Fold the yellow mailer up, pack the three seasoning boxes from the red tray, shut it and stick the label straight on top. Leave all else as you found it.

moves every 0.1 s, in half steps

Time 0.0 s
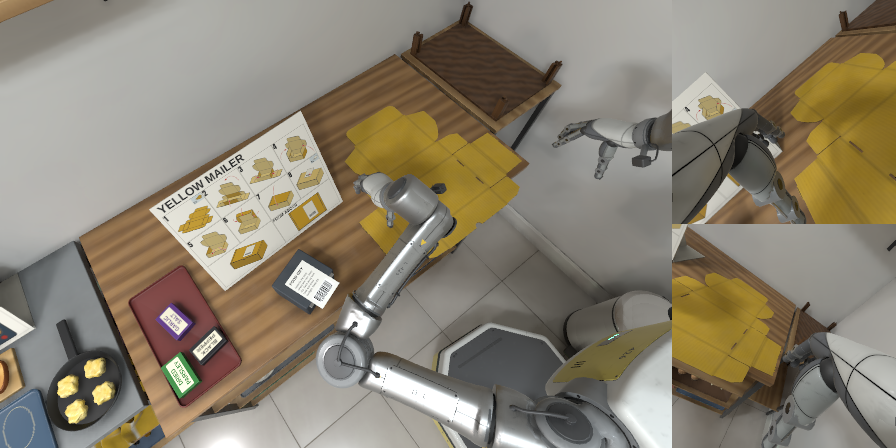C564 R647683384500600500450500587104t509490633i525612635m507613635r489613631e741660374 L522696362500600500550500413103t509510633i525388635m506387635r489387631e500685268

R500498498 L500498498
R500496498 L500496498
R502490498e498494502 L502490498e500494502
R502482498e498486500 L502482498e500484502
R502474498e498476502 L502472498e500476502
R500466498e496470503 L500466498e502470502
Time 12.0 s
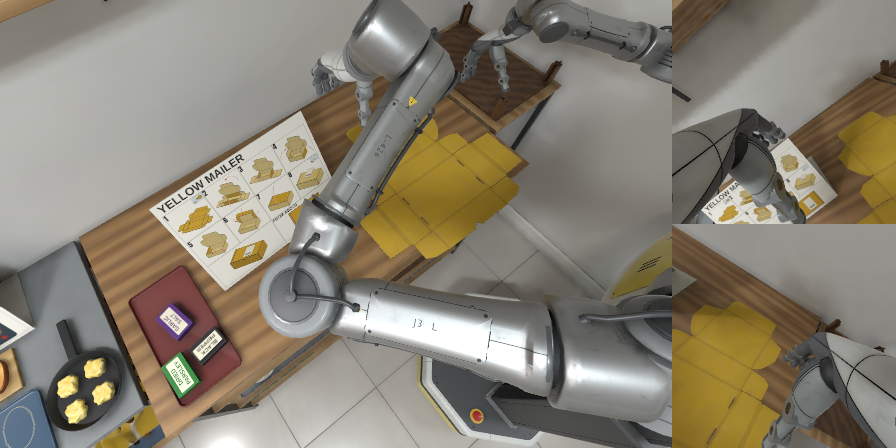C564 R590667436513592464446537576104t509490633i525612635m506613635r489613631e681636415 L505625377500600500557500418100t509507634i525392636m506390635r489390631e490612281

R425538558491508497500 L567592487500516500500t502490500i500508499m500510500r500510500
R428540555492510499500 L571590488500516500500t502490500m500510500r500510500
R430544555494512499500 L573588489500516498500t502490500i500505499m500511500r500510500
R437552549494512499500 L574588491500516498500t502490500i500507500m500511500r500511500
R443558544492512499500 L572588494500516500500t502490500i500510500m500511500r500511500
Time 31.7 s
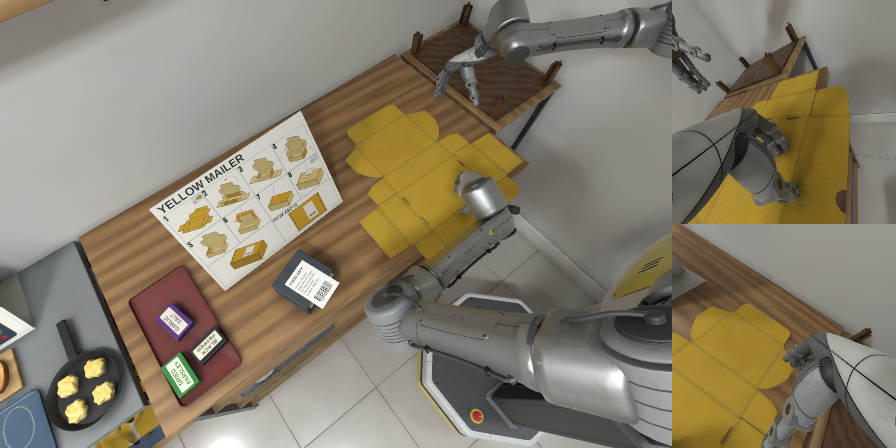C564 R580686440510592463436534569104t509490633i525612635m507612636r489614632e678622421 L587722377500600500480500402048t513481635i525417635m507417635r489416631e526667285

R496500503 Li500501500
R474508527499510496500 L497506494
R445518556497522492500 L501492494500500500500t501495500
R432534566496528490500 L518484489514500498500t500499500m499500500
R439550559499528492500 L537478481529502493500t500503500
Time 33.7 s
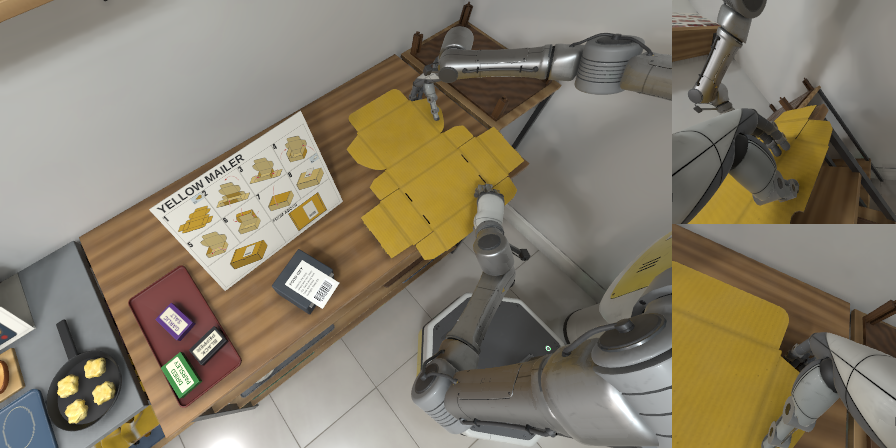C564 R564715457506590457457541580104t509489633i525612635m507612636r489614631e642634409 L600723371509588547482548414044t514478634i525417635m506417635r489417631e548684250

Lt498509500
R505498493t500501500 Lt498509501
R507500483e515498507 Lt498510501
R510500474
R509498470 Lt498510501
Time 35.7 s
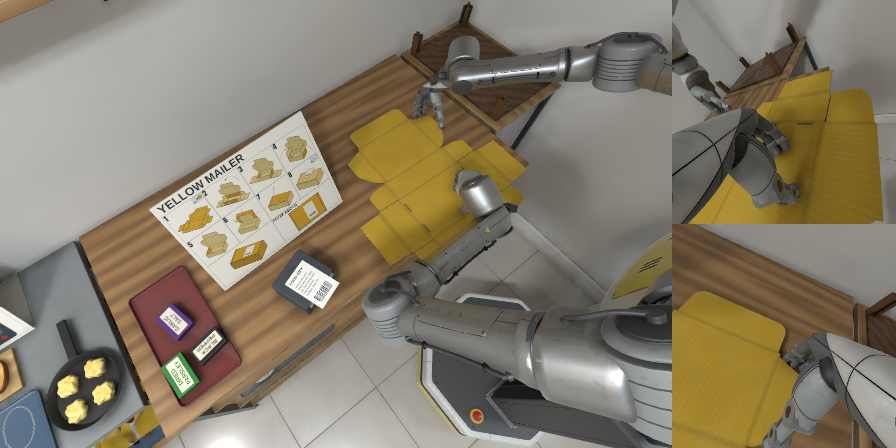C564 R567715448505590457457541580104t509490633i525612635m507613636r489614632e653635412 L587722378500600500480500402049t513482634i525417635m506417635r489417631e524665286

L495520497t500495500i500503500m500501500
Lt500491499i499505500m500502500
Lt500491499
Lt500492499
Lt500493500i500503500
Lt500494500
Lt500496500i500502500m500499500
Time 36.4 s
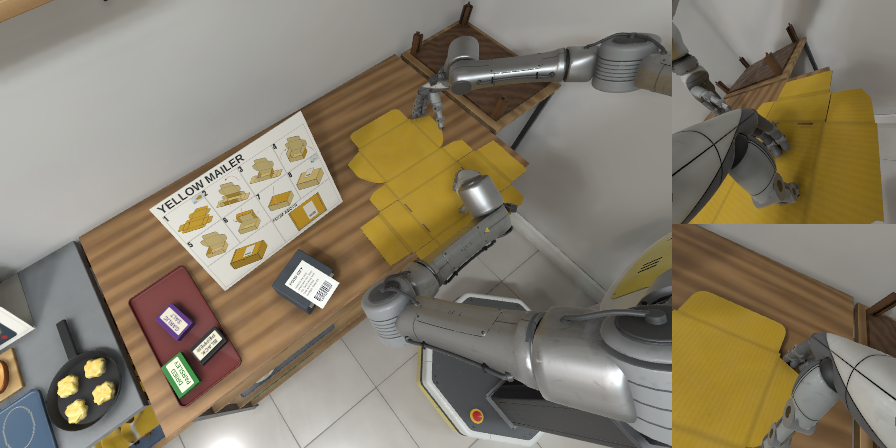C564 R566716448505590457457541580104t509490633i525612635m507613636r489614631e652636412 L587722379501600500480500402047t513482634i525417635m506419635r489417631e524665286

R500498498 Lt500497500
Li499501500
R498498502t501504501i500497501m500498500r500498500 Lt500498500
R493498517502502500500t501508501i500493501m500495500r500495500 L494516499
R484500535504502501500t502510501i500491501m500492500r500492500 L489512504
R476500547505504503500t502511500i500490499m500490499r500490500 L486510511t500497500
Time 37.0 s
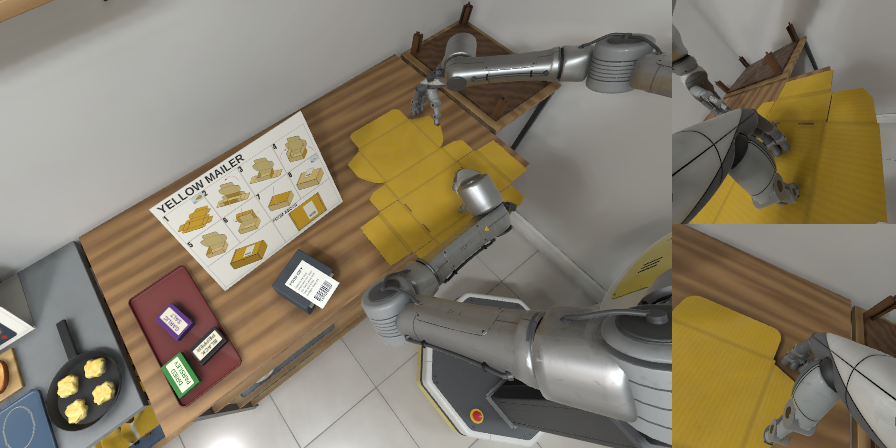C564 R565716452505590458458540581092t510498634i525605636m507608636r489608631e649635411 L586722379501600500480500402047t513482634i525418635m506419635r489417631e524665287

R476500547504504501500t502510500i500491499m500490500r500490500 L484510513
R485498529t502510500i500491500m500490500r500490500 L486510513
Rt501506500m500490500r500490500 L488510510t500498500m500499501
R502498500502500502500t501505500i500495500m500495500r500495500 L491510508
Ri500497500m500495500r500495500 Li500497501
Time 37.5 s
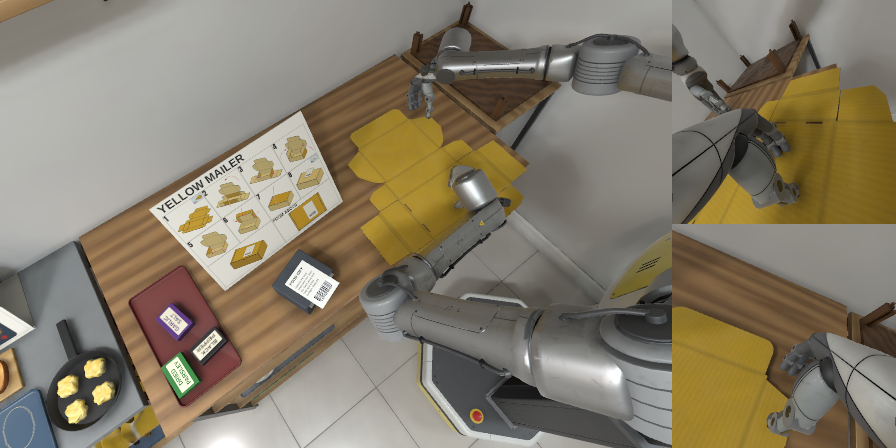C564 R562716459503591459459538583064t512512634i525591636m507592635r489593631e640634408 L583722382500600499479500402046t513482634i525421635m506419635r489417631e523663289

Ri500496500m500496500r500496500
Rt500504500i500498500m500498500
Rt500499500i500500499m500499500r500499500
R500498498t500502500i500499500m500499500
Rt500499500 L504502489504500501500
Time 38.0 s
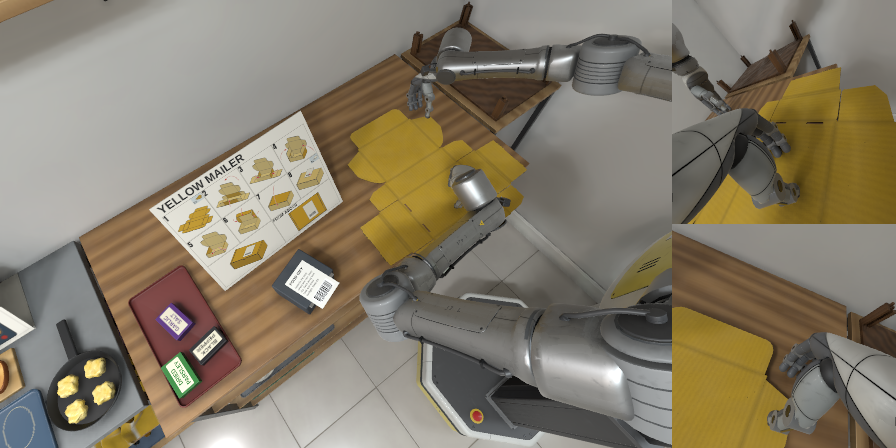C564 R561716459503591459459538583059t513514634i525589635m507589635r489589631e640634408 L583722382500600500479500402046t513482634i525421635m506419635r489417631e523663289

L520484472514502498500
L544472450524502496500m500499500
L565474428530502495500t500501500i500499500
L579486415534504494500e545556395
L582496411535502492500
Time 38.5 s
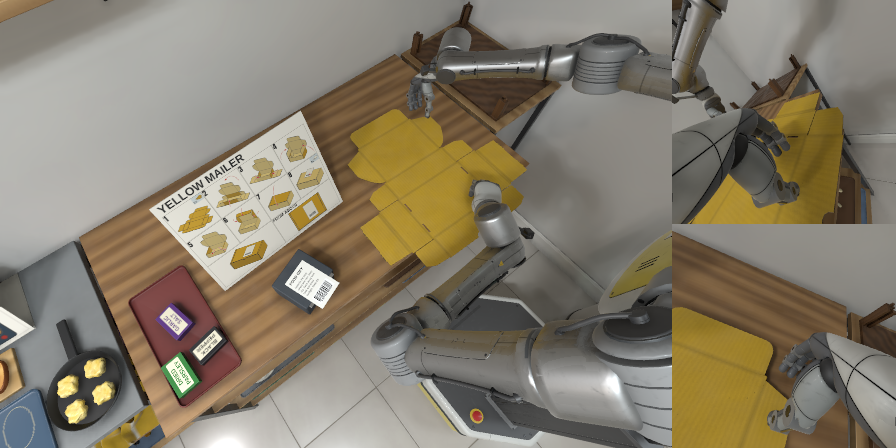C564 R561716459503591459459538583059t512513634i525588636m507588635r489589631e641634409 L597717368505597522478523405047t513481634i525417636m506417635r489417631e529673270

L568510421533502492500
L543528446529500493500
L521534470521500494500
L503522493511500496500
L493508509
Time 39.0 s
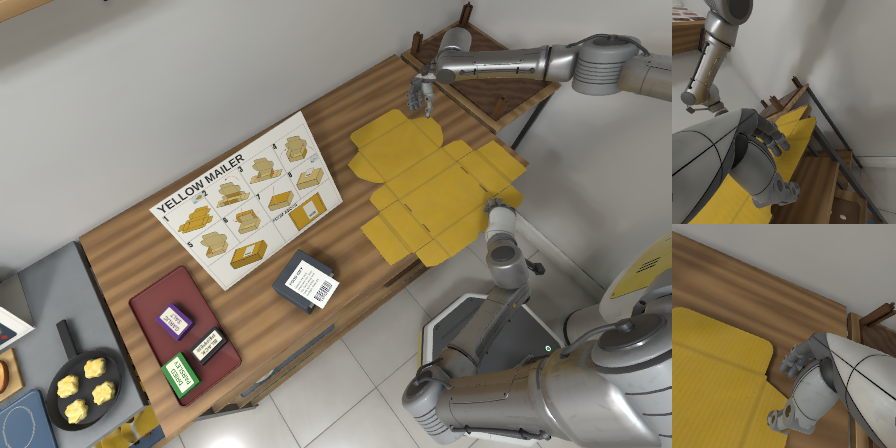C564 R561716459503591459459538583059t512513634i525588636m507588635r489589631e640634408 L604722360509591539479540411048t513481634i525417636m506417635r489417631e543682247

L489500518
L487498518
L487498518e482494523
L490498514
hold
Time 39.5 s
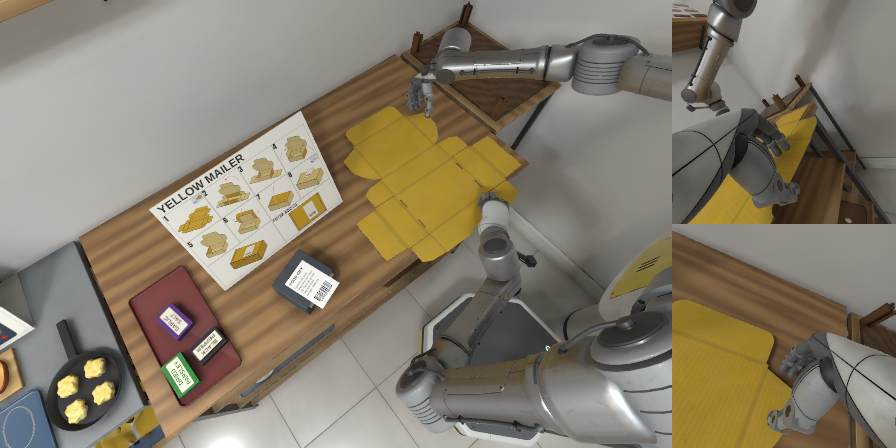C564 R561716459503591459459538583059t512513634i525588636m507588635r489589631e640634408 L601722364510591539480541411048t513481634i525417636m506417635r489417631e540681251

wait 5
L502498498
hold
hold
hold
L501486496
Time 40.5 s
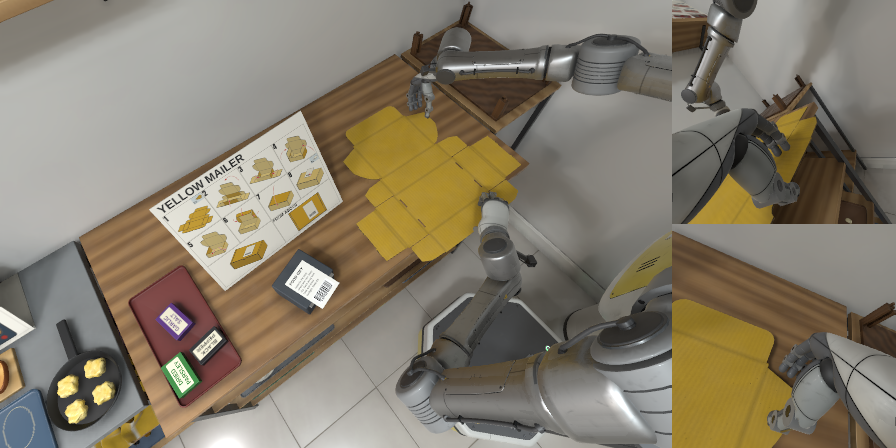C564 R561716459503591459459538583059t512513634i525588636m507588635r489589631e640634408 L601722364509591539480541411048t513481634i525417636m506417635r489417631e540681251

R502500498 L501474496
R499504496 L494474511
R497510494 L484486527
R497514494 L477498532502500500500
R497514494 L478506528504498499500
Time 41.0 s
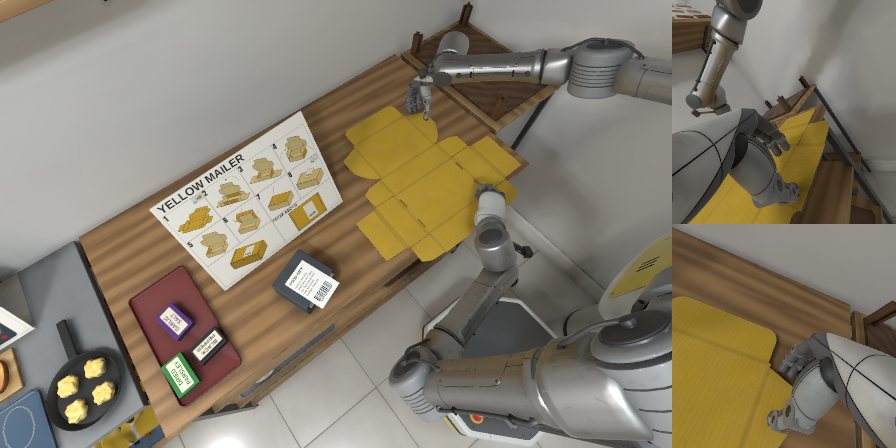C564 R561718459503591459459539582059t512513634i525588636m507588635r489589631e638635407 L598718368510591540479541411048t513481634i525417636m506417635r489417631e537680255

L488512514506498499500
L496514503
R503500495 L499518496504500499500
Rm500502500 L500516498506500499500
L502512498
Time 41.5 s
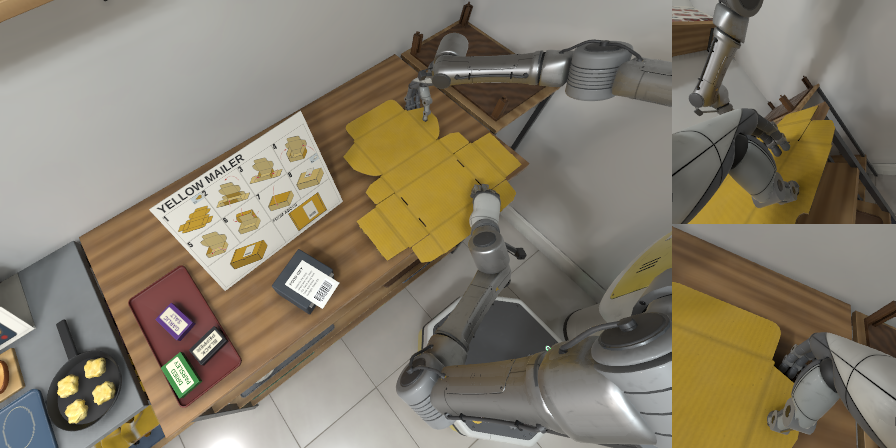C564 R560719459503591460459538583058t512513634i525588636m506587635r489589631e636635406 L597721370510589544481545413046t514480633i525417636m506417635r489417631e541681253

R501500496 L502508500t500502501
R504500489496500499500m500502501 Lt499504501
R507498483491498497500
R508498478489496496500 Lt499504501
R508498476489496494500
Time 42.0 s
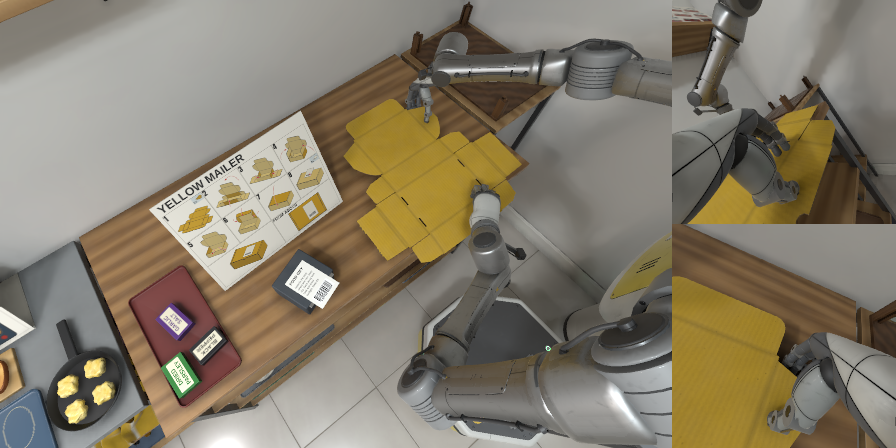C564 R561719456506589455458543580059t512513634i525588636m506588635r489589631e636635406 L597721370510589544481545413046t514480634i525417636m506417635r489417631e541682252

R508498476489498494500 Lt499505501
R508498476487498496500 L502506500500500500500
L503504504488500502500
L503504508476500504500t499506500e453474567
L502504510471500507500e449468584
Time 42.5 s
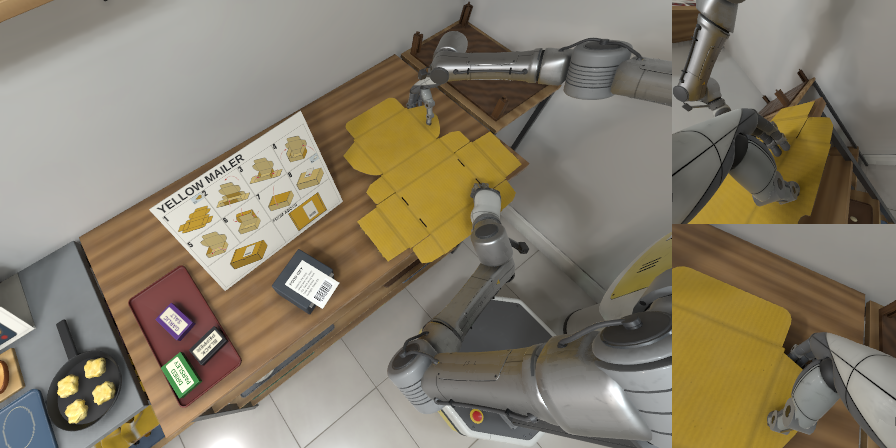C564 R562718453508586450458549577059t512513634i525588636m507588635r489589631e635634406 L597722371508594534480535408047t513481634i525417636m506417635r489417631e537679259

L501504508469500507500e458468584
Rm500502501 L501504506467500508500t499505500
L501502504467500508500
Rm500503501 L501502504467500508500
R503500493r499502500 L499504504471502507500
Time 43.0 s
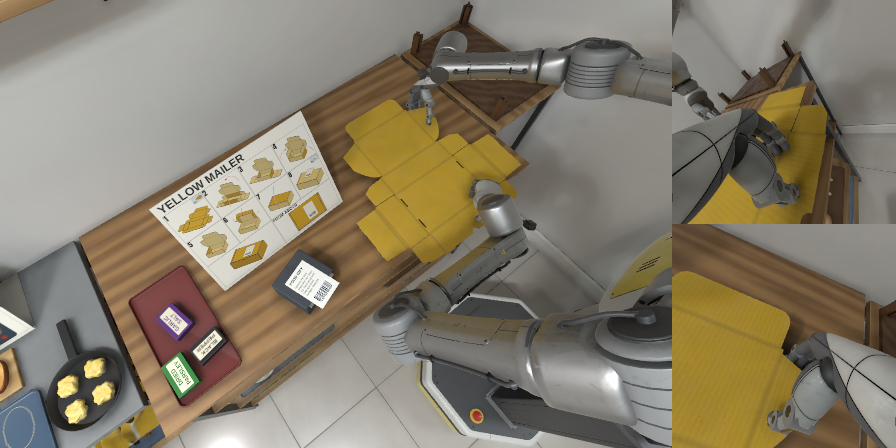C564 R562718453508586450458549577059t512513634i525588636m507588636r489589631e635634406 L597722372501600506479506402050t513483634i525417636m506417634r489417631e529672279

Rr500501500 L486506502480502503500
L470508501
L458510503t500500501m500500501
Rm500503500 L454512504498498502500t500499500
L454512504t500498500
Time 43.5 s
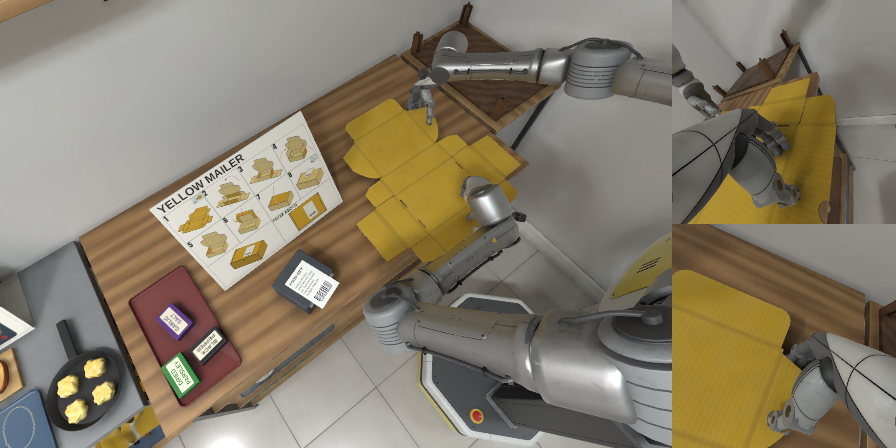C564 R562718453508586450458549577060t512513634i525589636m507589635r489589631e635634406 L590722373501600501478501403051t513485634i525417635m507418635r489417631e525667283

L458514503t500497500m500498502
Ri501499499 L470518501
L484520499t500498500i499500500
Lm499498501
Rm499501501 Lt500498500m499497501
Lm498497501
